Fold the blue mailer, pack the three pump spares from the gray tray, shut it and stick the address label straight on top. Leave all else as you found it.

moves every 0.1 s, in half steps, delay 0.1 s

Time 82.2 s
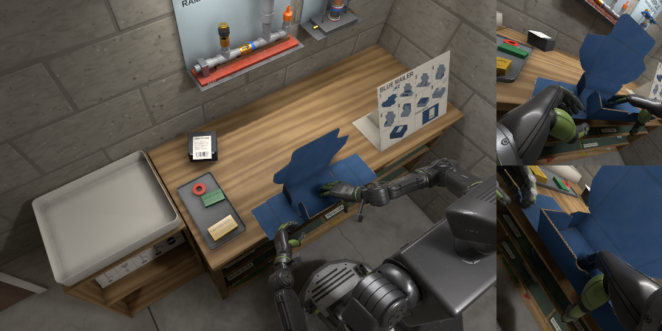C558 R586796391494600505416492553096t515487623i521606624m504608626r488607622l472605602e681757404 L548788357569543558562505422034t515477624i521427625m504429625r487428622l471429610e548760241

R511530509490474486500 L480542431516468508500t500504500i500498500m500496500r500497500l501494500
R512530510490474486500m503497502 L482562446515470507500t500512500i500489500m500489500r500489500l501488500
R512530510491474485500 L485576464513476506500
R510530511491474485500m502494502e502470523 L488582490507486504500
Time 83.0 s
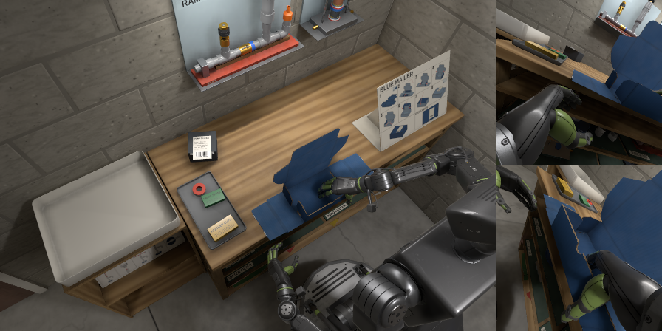C558 R589797395493600503403492523096t515488623i521606624m504611624r488607622l472605602e689746410 L539811347547537580581519444062t515492624i521415626m504415625r487415622l473412609e585771245

Rm502489503 L485502524
Rm502489504 L491500514
Rt499499500m502488504
Rm502487504
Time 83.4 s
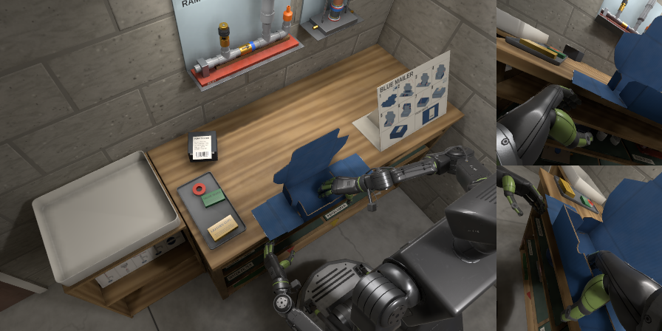C558 R589797395493600503403492521096t516488623i521606624m504611624r488607622l472605602e689746411 L537811352547537580580519444062t515492624i521415626m504415625r487415622l473412609e581773249

Rt499500500m502486504
Rm502485504
Rt500502500i499499500m502484504
Rm502483504 L497500501
Rt500502500m502483504
Rm502482504 L497500501
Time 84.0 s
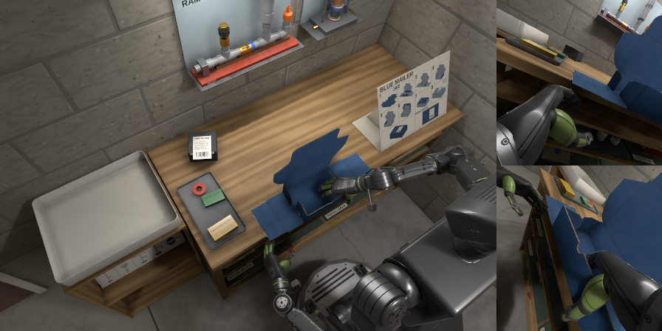C558 R589797395493600503403492521096t515489623i521605624m504610624r488607622l472605602e689746411 L537811351547537580580519444062t515492624i521415626m504415625r487415622l473412609e581773249

Rt500501500i501500500m502482504
Rt500502500m502481504
L499502502
Rm502480504
Rm502479504 L499500502
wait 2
Rm502478503
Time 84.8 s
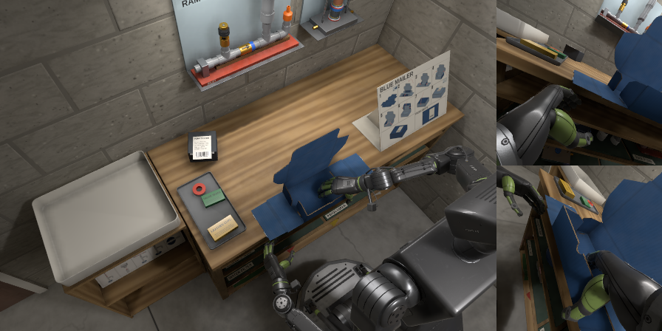C558 R588797395492600503403492521096t516492623i521605624m504609625r488607622l472605602e689746411 L537812351547537580580519444062t515492624i521415626m504415625r487415622l473412609e581773249

hold
Rm502477503
hold
Rm502477503
Rm502476503
hold
hold
Rm502475503
hold
hold
Rm502474503
hold
hold
hold
Rm502474502
Rm502473502
hold
hold
hold
Rt499501500m502473502
hold
hold
Rm502472502
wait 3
Rt501500500
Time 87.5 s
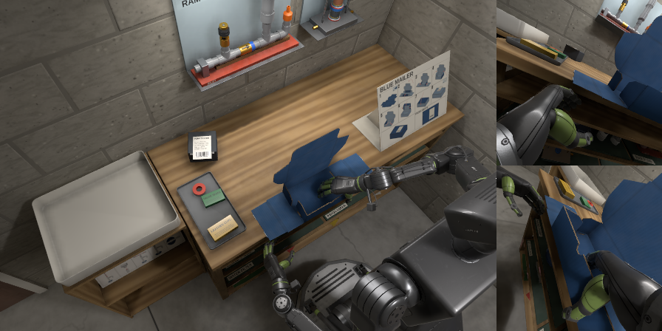C558 R588796396492600503403492521096t516492623i521605624m504607625r488607622l472605602e689746411 L536812351547537580580519444062t515492624i521415626m504415625r487415622l473412609e581773249

hold
hold
hold
Rm502471502
hold
hold
hold
hold
hold
hold
Rm502471502
hold
hold
hold
hold
Rt499500500
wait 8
Rt500500501m502470501
hold
Rt501500500
Rt501501500m502473502
hold
Rm502478502
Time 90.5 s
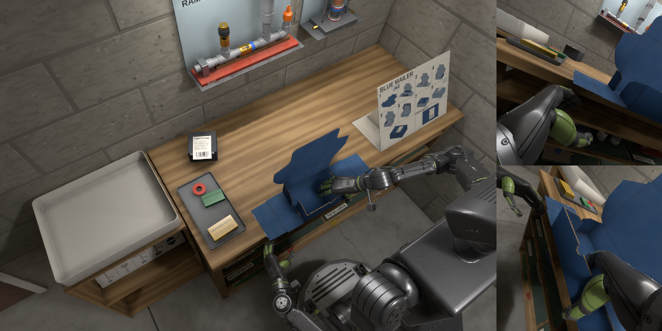C558 R588796396492600503403492521096t516492623i521605624m504600625r488607622l472605602e689746411 L536812351547537580580519444062t515492624i521415626m504415625r487415622l473412609e581773249

Rm502480502
Rm502481502
Rm502482503
Rm502483503
Rm502484503
Rt499500500m502485503
Rm502486503
Rm502487503
Rm502488503
Rm502489503
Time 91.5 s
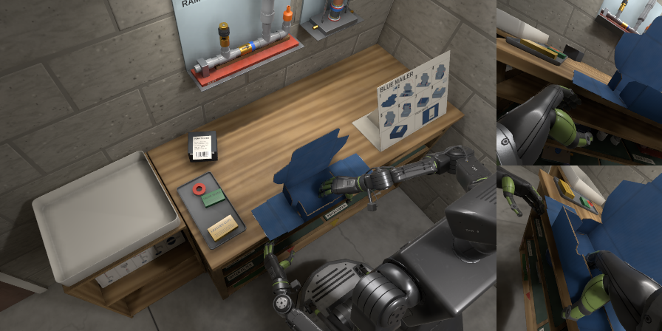C558 R588796395492600503403492521096t516492623i521605624m504602626r488607622l472605602e689745411 L537812351547537580580519444062t515492624i521415626m504415625r487415622l473412609e581773249

Rm502489503
Rm502490503
Rm502491503
Rm502492502
hold
Rm502493502
Rm502494503
Rm502494503
Rm502495503
Rm502495503
Rm502496503
hold
Rm502497502
hold
Rm502498502
Rt501500500
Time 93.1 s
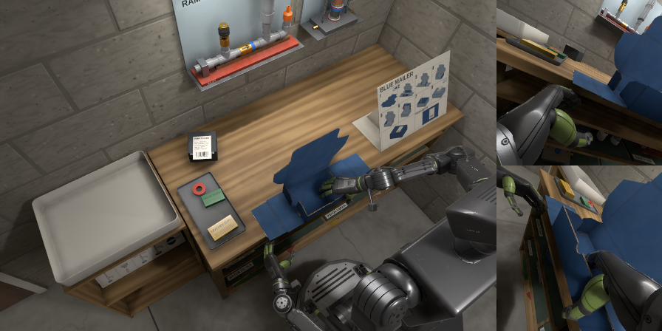C558 R589796395493600503403492521096t516492623i521605624m504604625r488607622l472605602e690745411 L537811351547537580580519444062t515492624i521415626m504415625r487415622l473412609e580773249

Rm502498503
Rm502499503
hold
hold
Rt499500500m502499503
Rm502500502
hold
hold
Rm501501502
hold
hold
hold
Rm502501502
Rm502502502
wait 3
Rm501503502
hold
Rt500499500
Rt500497500
Rt500496500m502503502
hold
Rt500498499
hold
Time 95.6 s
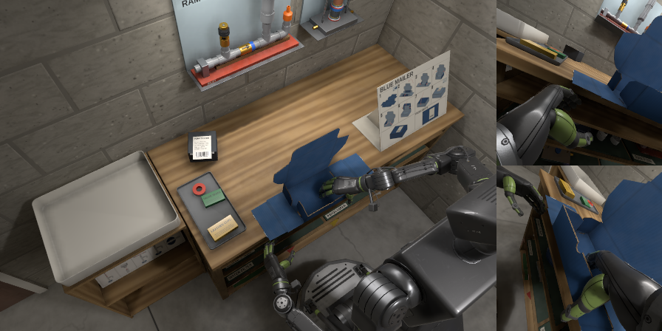C558 R589796395492600503403492521096t516488623i521605624m504606625r488607622l472605602e690745411 L537811351547537580580519444062t515492624i521415626m504415625r487415622l473412609e580773249

Rt499499500m501503502 L496498502
L495490504497496501500
L494478506495494504500
L492460509495492508500
